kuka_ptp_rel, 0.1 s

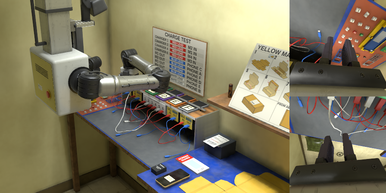R joints 82 10 -81 101 -96 99 65, 442 55 1061, -1 0 -100, 42 -91 0, 23. L joints 81 68 -98 140 -104 82 -95, 331 271 982, 0 -1 -100, -21 98 -1, 23. Torso joints 378. Camera -680 -1661 1854, 54 75 -39, 81 -58 0

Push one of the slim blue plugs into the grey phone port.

R: PTP_REL {A1 0.46, A2 2.66, A3 -0.84, A4 5.15, A5 0.90, A6 -0.31, A7 -8.84}
L: PTP_REL {A1 -0.06, A2 0.00, A3 -0.04, A4 -0.01, A5 -0.08, A6 -0.04, A7 0.00}
